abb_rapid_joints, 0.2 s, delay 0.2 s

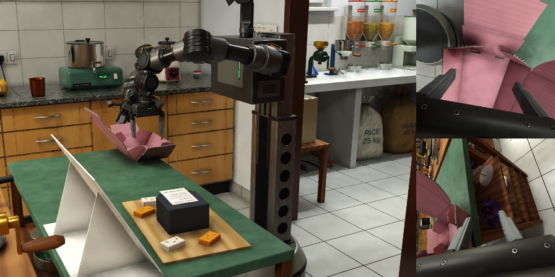R joints 84 56 -118 108 -5 -13 -40, 587 -243 49, 58 54 -61, 1 -75 -66, 50. L joints 105 5 -116 83 -67 18 78, 568 76 106, 0 -1 -100, 100 1 0, 110. Torso joints 696. Base. Camera 1337 1937 618, -47 -84 -26, -87 49 0
T_ROB_R: MoveAbsJ [84.2,56.4,-118.3,108.5,-4.9,-12.8,-40.3], vmax, fine, tool0;
T_ROB_R: g_MoveTo 50.3;
T_ROB_L: MoveAbsJ [104.9,5.4,-116.3,82.5,-66.8,17.7,77.9], vmax, fine, tool0;
T_ROB_L: g_MoveTo 109.8;
Set_torso [696.1];
Set_base [0.0,0.0,0.0];

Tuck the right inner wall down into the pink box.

T_ROB_R: MoveAbsJ [83.7,56.1,-118.0,107.4,-4.4,-11.9,-40.1], vmax, fine, tool0;
T_ROB_L: MoveAbsJ [104.5,11.1,-117.0,86.5,-66.6,15.7,75.6], vmax, fine, tool0;
